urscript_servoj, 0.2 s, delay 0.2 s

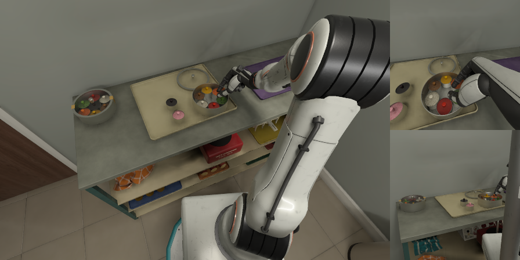R joints 21 18 118 69 41 -76, 646 -20 100, 8 57 -82, 99 -15 -1, 2, tips 23 49 176, 23 83 178, 10 63 92, -14 60 82, -31 57 75. Torso joints 461. Camera 13 150 716, 57 -4 -82, -8 -100 0
servoj([0.3599, 0.3224, 2.0551, 1.1986, 0.7189, -1.3232])
rq_move(251)
set_thumb([0.023, 0.049, 0.176])
set_index([0.023, 0.083, 0.178])
set_middle([0.010, 0.063, 0.092])
set_ring([-0.014, 0.060, 0.082])
set_little([-0.031, 0.057, 0.075])
set_torso([0.461])

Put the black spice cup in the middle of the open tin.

servoj([0.2226, 0.3355, 2.0084, 1.1436, 0.7442, -1.2830])
rq_move(246)
set_thumb([0.022, 0.048, 0.176])
set_index([0.022, 0.085, 0.178])
set_middle([0.009, 0.061, 0.104])
set_ring([-0.014, 0.055, 0.089])
set_little([-0.030, 0.056, 0.082])
